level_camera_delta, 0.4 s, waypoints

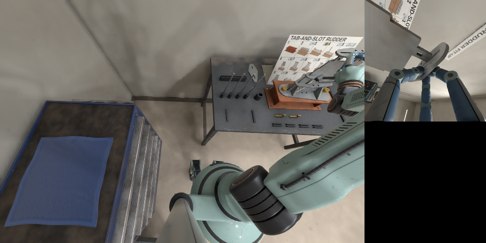R 733 378 446, 45 -10 88, -7 -99 -8, 1, tips 0 -11 145, 5 6 144, -5 5 144. Base. Camera 1500, 0 93 37, 100 0 0

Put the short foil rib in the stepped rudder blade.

R500506498500500500518t500522485i476484478m524484479 B500500500
